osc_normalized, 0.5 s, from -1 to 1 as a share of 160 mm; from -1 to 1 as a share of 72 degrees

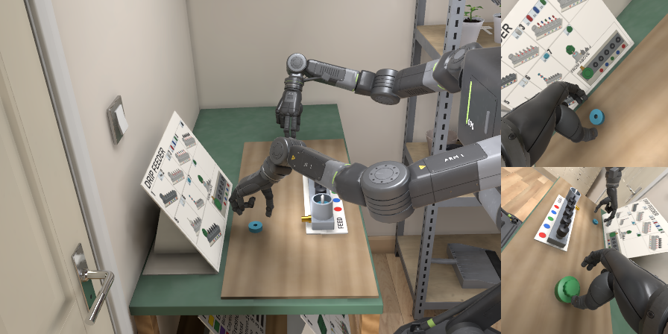R 485 -450 104, 0 1 -100, 32 95 1, 64, tips 14 7 125, 24 86 125, 6 86 125, -10 40 66, -21 39 59. L 618 -54 70, 0 0 -100, -95 30 0, 62, tips 15 -8 125, 24 -85 126, 6 -85 125, -10 -40 66, -21 -39 60. Base. Camera 565 1095 843, 4 -87 -49, -100 -1 -7

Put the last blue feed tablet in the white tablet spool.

[0.003, -0.027, -0.016, 0.000, -0.001, 0.006, -0.34, 0.000, 0.000, 0.000, 0.000, 0.000, 0.000, 0.000, 0.000, 0.000, 0.000, 0.000, 0.000, 0.000, 0.000, 0.000, 0.001, 0.002, -0.023, 0.000, 0.000, 0.000, -0.26, 0.000, -0.012, 0.000, 0.000, 0.013, 0.000, 0.000, 0.020, 0.001, 0.000, 0.000, 0.000, 0.000, 0.000, 0.000, 0.000, 0.000, 0.000]
